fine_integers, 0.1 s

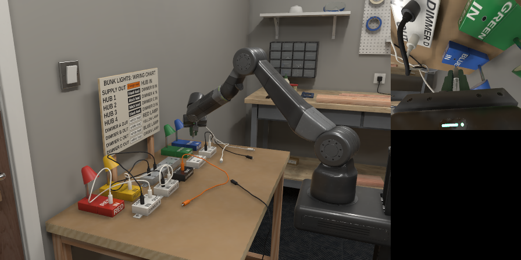R 728 -348 88, 29 -51 -81, 87 50 0, 12. Base. Camera 81 1183 567, 37 -89 -27, -92 -38 -1
72839,-34782,8780,12891,22179,-4187,1244,0,0,0

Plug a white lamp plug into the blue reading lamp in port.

72725,-34834,7463,12792,22180,-4222,44,8,-16,2
